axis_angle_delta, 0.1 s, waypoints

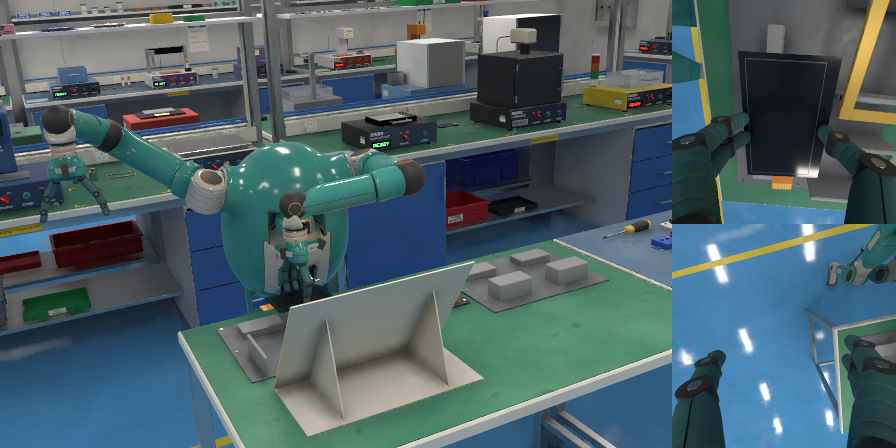R 222 -575 324, 2 0 -100, 0 100 0, 126, tips 0 -75 146, 12 74 147, -12 74 147. L 401 -57 92, -1 -1 -100, 98 22 -1, 75, tips 0 46 146, 12 -46 147, -12 -46 147. Base. Camera 1967 -358 824, -91 24 -33, 27 96 -5

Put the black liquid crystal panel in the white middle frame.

right position: 0.0 0.1 0.0; rotation: -0.16 0.99 0.02 0.9; index: 0.0 0.0 0.0; middle: 0.0 0.0 0.0
left position: -0.4 10.1 0.3; rotation: 0.57 0.82 -0.04 0.6; gripper: 6.1; thumb: 0.0 -0.7 0.0; index: 0.0 0.5 0.0; middle: 0.0 0.6 0.0
base: 0.0 0.0 0.0
